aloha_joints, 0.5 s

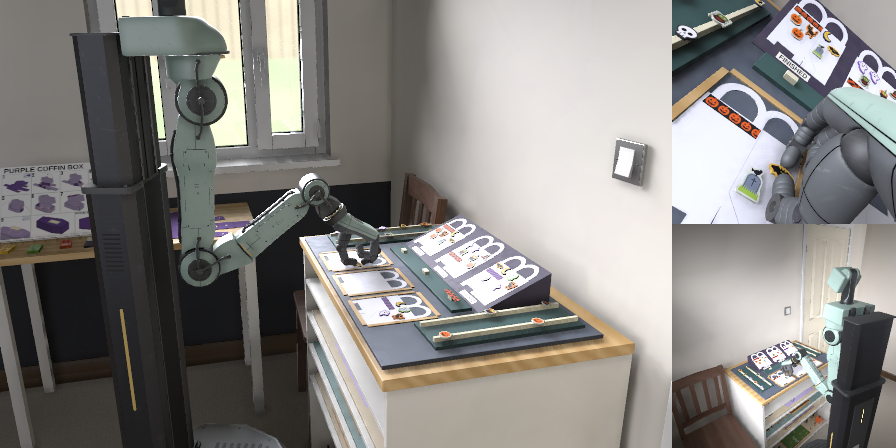R joints -16 -11 137 1 -89 -1, 441 128 10, 0 1 -100, 95 30 0, 1, tips 22 41 128, 24 70 131, 8 53 83, -13 49 74. Torso joints 601. Base. Camera 495 -1429 619, -7 95 -30, 100 7 -2
[-0.279, -0.188, 2.391, 0.020, -1.554, -0.016, 0.01, 0.022, 0.041, 0.128, 0.024, 0.070, 0.131, 0.008, 0.053, 0.083, -0.013, 0.049, 0.074, 0.601, 0.000, 0.000, 0.000]

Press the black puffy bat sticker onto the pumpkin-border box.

[-0.282, -0.181, 2.405, 0.018, -1.575, -0.013, 0.00, 0.022, 0.046, 0.128, 0.024, 0.065, 0.131, 0.008, 0.052, 0.090, -0.013, 0.048, 0.080, 0.601, 0.000, 0.000, 0.000]
